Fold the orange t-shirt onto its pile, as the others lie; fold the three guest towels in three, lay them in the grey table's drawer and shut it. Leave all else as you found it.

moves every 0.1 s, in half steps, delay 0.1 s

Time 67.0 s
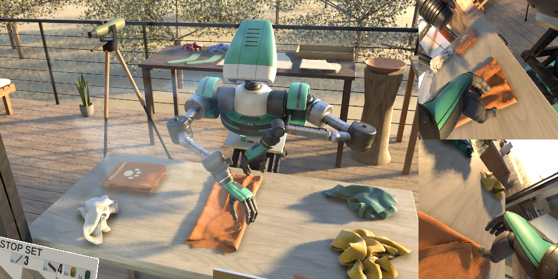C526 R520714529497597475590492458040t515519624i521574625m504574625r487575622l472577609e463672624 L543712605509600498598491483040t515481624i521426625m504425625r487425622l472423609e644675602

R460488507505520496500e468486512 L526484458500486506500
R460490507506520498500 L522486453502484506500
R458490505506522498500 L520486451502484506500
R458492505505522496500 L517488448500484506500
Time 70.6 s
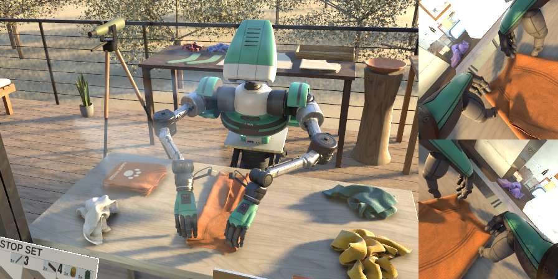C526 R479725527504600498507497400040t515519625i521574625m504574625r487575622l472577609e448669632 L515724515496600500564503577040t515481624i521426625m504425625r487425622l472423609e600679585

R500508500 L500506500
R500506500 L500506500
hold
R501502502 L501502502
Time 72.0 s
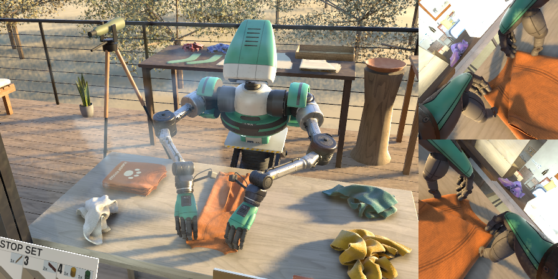C526 R479726527504600498507497400040t515519625i521574625m504574625r487575622l472577609e448670632 L515726515496600500564503577040t515481624i521426625m504425625r487425622l472423609e600680585

R500506500 L500506500
R500506500 L500506500
R500506500 L501506502
R500506500 L501506502
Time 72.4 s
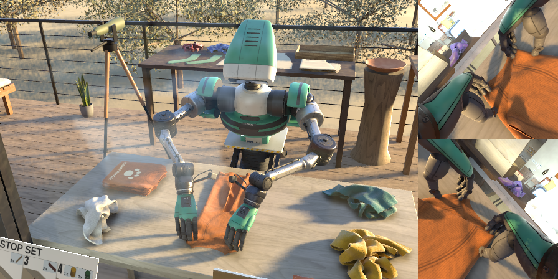C526 R479728527504600498507497400040t515519625i521574625m504574625r487575622l472577609e448671632 L515727515496600500564503577040t515481624i521426625m504426625r487425622l472423609e600681585

R500506500 L500506500
R502506499 L500506500
R500508500
R500508500
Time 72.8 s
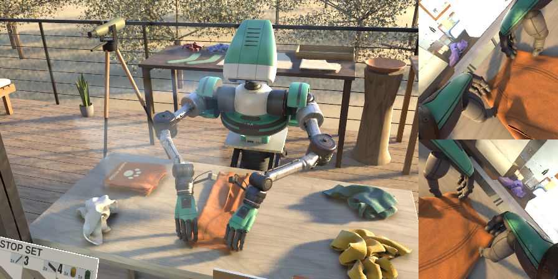C526 R479728527504600498507497400040t515519624i521574625m504574625r487575622l472577609e449671632 L515727515496600500564503577040t515481624i521426625m504426625r487425622l472423609e600681585

hold
hold
R500508500503500501500t500505500i500496500m500496500r500495500l500495500 L500508500t500495500i500505500m500505500r500505500l500506500
R501510502 L501510502
R499510503504500501500t500505500i500496500m500496500r500495500l500495500 L503510503i500505500r500505500l500506500
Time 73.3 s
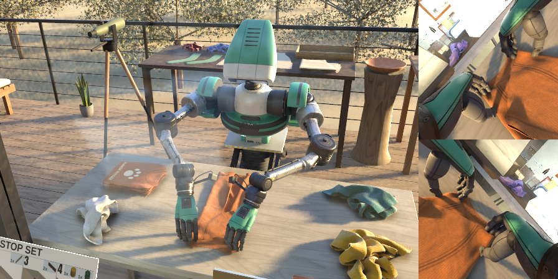C526 R479729527504600499507499400035t515521624i521571625m504571625r487572622l472573609e449671632 L515727515495600500564503577034t514478624i521429625m504429625r487429622l472428609e600681585

R499510503506500500500t500505500i500496500m500496500r500495500l500495500 L503510503t501496500i500505500m500504500r500505500l500505500
Rt500505500i500496500m500496500r500495500l500495500 L503510503t501496500i500505500m500504500r500505500l500505500
R499508503i500496500m500496500r500495500l500495500 Lt501496500i500505500m500504500r500505500l500505500
Rt501505500i500496500m500496500r500495500l500495500 L503512503t501496500i500505500m500504500r500505500l500505500
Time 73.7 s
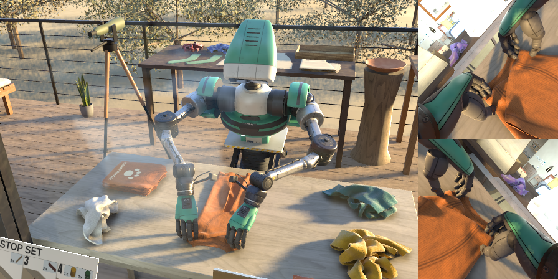C526 R479729528504600502507501400026t514525625i521567625m504567625r487566622l472567609e449671632 L516728516495600500564503576025t514475624i521435625m504433625r487435622l472434609e601681585

R499510503t501506500i500496500m500496500r500495500l500495500 L503510503t501496500i500505500m500504501r500505500l500505500
R499510503i500496500m500496500r500495500l500495500 L505510503t501496500i500506500m500504501r500505500l500505500
R499510504t500506499i500496500m500496500r500495500l500495500 Lt501496500i500506500m500504500r500505500l500505500
R497510505t500507499i500496500m500495500r500495500l500495500 L505512503t501496500i500506500m500505500r500505500l500505500
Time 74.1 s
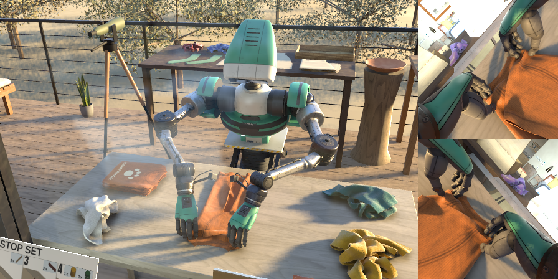C526 R479729529504600502507501400018t515529625i521562625m504562625r487560622l472561609e448671632 L516727517495600500564503576016t515471624i521441626m504438625r487441622l472440609e602681586

Ri500496500m500495500r500495500l500495500 Lt500495500i500506500m500505500r500505500l501505500
R497510503i500495500m500495500r500495500l501495500 L505510503t500495500i500507499r500505500l501505500
R499510504t500505500i500495500m500494500r500494500l501495500 L505512503t500495500i500507499m500505500r500505500l500505500
Ri500495500m500494499r500494500l500495500 L505512503t500494500i500506499m500505500r500505500l500505500
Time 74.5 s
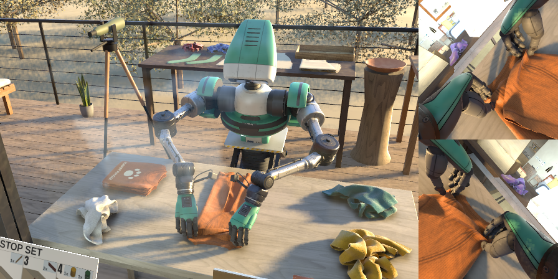C526 R479729530504600501507501400011t515532624i521558625m504559626r487554622l472555609e448671633 L517727517495600500564503576008t515467625i521447626m504442625r487447622l473446609e603682586

R499510503t500505500i500495500m500493499r500494500l500495500 Lt500494499i500506498m500505500r500505500l500505500
Ri500494500m501498499l500496500 Lt500493499m500505500r500504500
Rt500502499i500494499 Lt500497499i499503499m500505500
Ri500493498 Lt500490497i499505498m500502499
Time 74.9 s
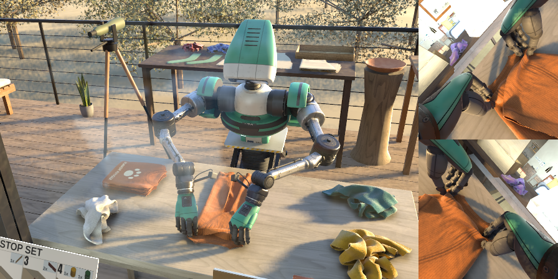C526 R479729530504600501507501400006t515534625i521553626m504558626r487548622l472549609e447671633 L517727518495600499564504576003t515466625i522449626m504447626r487452622l472451609e604682586

Rt501518494i499491496m500492497 L502512499t502475490i498514494m501505497
Rt503532486i498484492m500488495 Lt505462481i497521490m501509495
Rt505542478i497479489m501486493 L502510499t505458478i497524489m501510495
hold
hold
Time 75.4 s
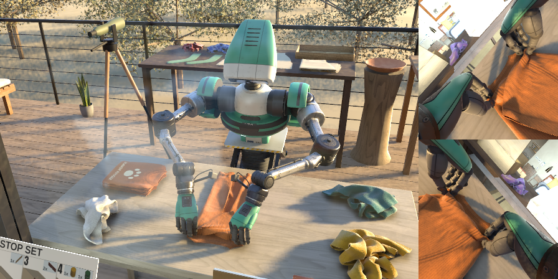C526 R479729530504600501507501400002t515537624i520552626m505556626r487547622l472549609e447671633 L517727518495600500564503576000t515462624i522449626m505447625r487453622l472451609e604682586

Rt505539479 Li497525488m500510495
R500506500 L502506499
R500498500m499487494 L503500501500498500500
R499488503498500501500 L503488501498498501500t506460478
R500472506496500501500i497476488m500486493 L504474505496500501500
